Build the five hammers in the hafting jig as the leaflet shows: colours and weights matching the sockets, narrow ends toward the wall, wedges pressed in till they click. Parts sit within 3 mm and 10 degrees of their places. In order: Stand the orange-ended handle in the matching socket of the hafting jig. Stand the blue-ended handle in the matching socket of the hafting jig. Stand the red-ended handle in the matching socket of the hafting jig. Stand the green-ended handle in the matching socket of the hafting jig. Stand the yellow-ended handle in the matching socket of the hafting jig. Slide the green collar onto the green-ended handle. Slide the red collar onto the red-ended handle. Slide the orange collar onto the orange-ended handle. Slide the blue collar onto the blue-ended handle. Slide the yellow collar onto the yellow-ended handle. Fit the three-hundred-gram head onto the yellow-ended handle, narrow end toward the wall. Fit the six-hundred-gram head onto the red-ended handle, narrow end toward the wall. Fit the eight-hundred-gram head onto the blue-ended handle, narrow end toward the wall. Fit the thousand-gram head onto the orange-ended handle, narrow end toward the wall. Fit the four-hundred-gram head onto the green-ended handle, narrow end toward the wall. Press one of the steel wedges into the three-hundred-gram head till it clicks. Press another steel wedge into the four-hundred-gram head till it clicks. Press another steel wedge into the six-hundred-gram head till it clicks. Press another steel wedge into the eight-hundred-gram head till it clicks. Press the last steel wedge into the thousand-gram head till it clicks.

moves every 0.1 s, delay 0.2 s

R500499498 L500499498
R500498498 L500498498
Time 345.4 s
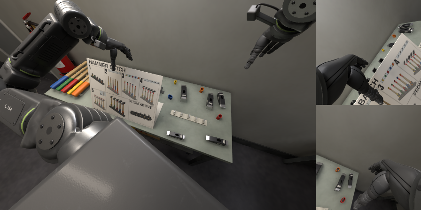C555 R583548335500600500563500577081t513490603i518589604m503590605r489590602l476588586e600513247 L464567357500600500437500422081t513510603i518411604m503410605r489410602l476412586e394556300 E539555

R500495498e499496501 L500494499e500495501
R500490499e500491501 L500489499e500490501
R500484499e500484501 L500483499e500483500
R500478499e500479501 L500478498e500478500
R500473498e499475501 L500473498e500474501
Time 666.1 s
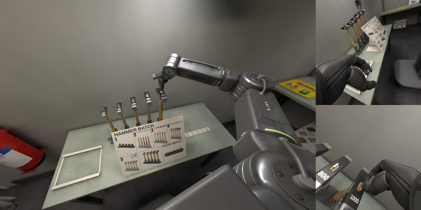C544 R509587382500600500472500596004t513527604i513549605m505538553r491535548l482534544e583551325 L372628250531592477449496414023t513479605i520442605m505443605r492466555l482467549e381553186 E475544

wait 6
R502499498500501501500
R503500496501502502500
R504501494501503503500
R503503495
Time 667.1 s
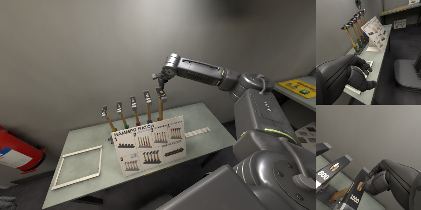C544 R509587382501600500472500596004t513527604i513549605m505538553r491535548l482534544e583551325 L372628250531592477449496414023t513479605i520442605m505443605r492466555l482467549e381553186 E475544

R502505497
R501506499
hold
R501502499
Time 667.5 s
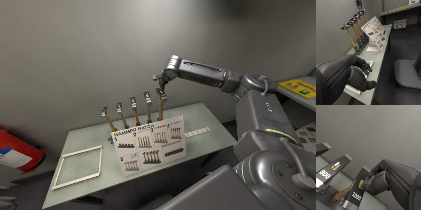C544 R509588381498600501475499597004t513527604i513549605m505538553r491535548l482534544e585551325 L372628250531592477449496414023t513479605i520442605m505443605r492466555l482467549e380553186 E475544

hold
hold
hold
hold
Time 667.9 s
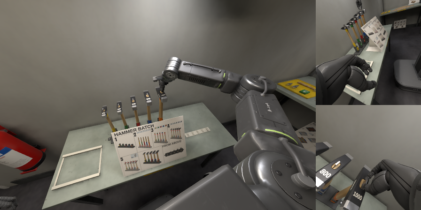C544 R509590381498600501475499597004t513527604i513549605m505538553r491535548l482534544e585552324 L372628250531592477449496414023t513479605i520442605m505443605r492466555l482467549e381553186 E475544

R501501500
R501502500
R501503499
R501503499
R501503499
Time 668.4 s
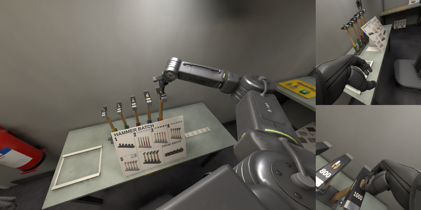C544 R509590381498600501475499597004t513527604i513549605m505538553r491535548l482534544e585552324 L372628250531592477449496414023t513479605i520442605m505443605r492466555l482467549e381553186 E475544

R501504499
hold
hold
hold
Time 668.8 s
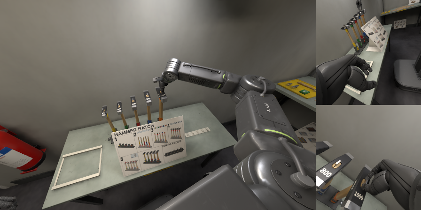C544 R509591381498600501475498597004t513527604i513549605m505538553r491535548l482534544e585552325 L372628250531592477449496414023t513479605i520442605m505443605r492466555l482467549e381553186 E475544

hold
R502501499t502511497i502490497r500501499
R502500499t501504499i501496499
Rt500499500i500501500r500499500
R502498500i500499500r500499500
R502490499t500499500i500500499
R505480496501500499500t500499500i500501500e502487499 Le499501500
R516473489503497499500t500496500i499504500e516484491
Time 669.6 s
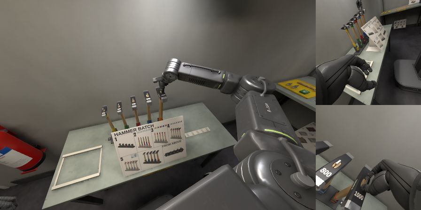C544 R509591381498600501475499597006t513526604i513550606m505538553r491534548l482534544e585552324 L372628250531592477449496414023t513479605i520442605m505443605r492466555l482467549e381553186 E475544

R529471480505493500500t500490500i499512499m500498503r500500502l500500502e532486480
R539474470503495501500t500485500i499516499m500499503r500499505l500499502e541490472
R543478464499499502500t500486500i500516500m500499506r500500504l500501504
R543483461496504502500t500492500m500500505r500500502l500499504
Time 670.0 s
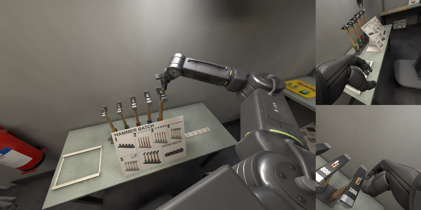C544 R514584378499600504472496596012t513521604i513555605m505537554r492534548l482534544e590548321 L372628250531592477449496414023t513479605i520442605m505443605r492466555l482467549e381553186 E475544

R540488463496505501500i500504500m500500505r500500502
R533493469497504499500l500499502
R525496477m500500502r500500502
R515498486498501499500r500500502
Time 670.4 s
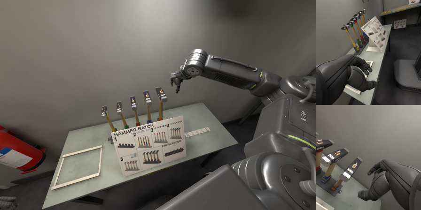C544 R525578367497600503472496596032t512509604i513570605m505536560r492534552l482533548e603547310 L372628250531592477449496414023t513479605i520442605m505443605r492466555l482467549e380553186 E475544

hold
hold
hold
hold
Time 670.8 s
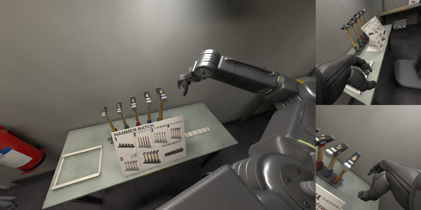C544 R533576360498600501475498597033t512508604i512570605m505536562r492534555l482533550e608547305 L372628250531592477449496414023t513479605i520442605m505443605r492466555l482467549e380554187 E475544

hold
hold
hold
hold
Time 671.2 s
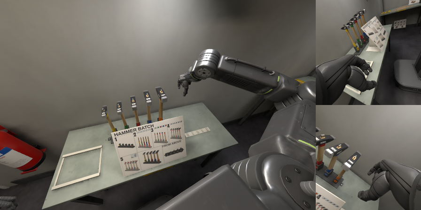C544 R534576360498600501475499597033t512508604i512571605m505536562r492534555l482533550e608547305 L372628250531592477449496414023t513479605i520442605m505443605r492466555l482467549e380554186 E475544

hold
hold
hold
hold
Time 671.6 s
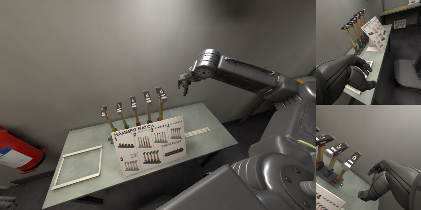C544 R534576360498600501475499597033t512508604i512571605m505536562r492534555l482533550e608547305 L372628250531592477449496414023t513479605i520442605m505443605r492466555l482467549e380554186 E475544

hold
hold
hold
hold
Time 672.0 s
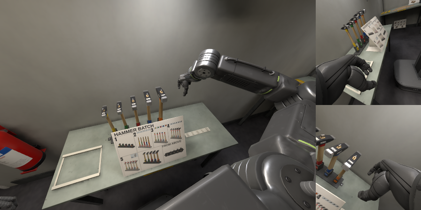C544 R534576360498600501475499597033t512508604i512571605m505536562r492534555l482533550e608547305 L372628250531592477449496414023t513479605i520442605m505443605r492466555l482467549e380554186 E475544

done
